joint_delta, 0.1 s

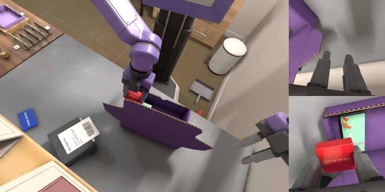R joints 117 22 47 107 -69 -62 102, 490 -94 114, 20 -3 -98, 13 99 -1, 56. L joints 122 44 48 86 -39 -57 -13, 630 221 241, 30 -34 -89, 79 61 3, 26. Torso joints 785. Base. Camera 748 -55 618, -47 -1 -88, -23 97 12

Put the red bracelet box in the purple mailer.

R447373549366555476508490 L500500500500501499500500 B500500500
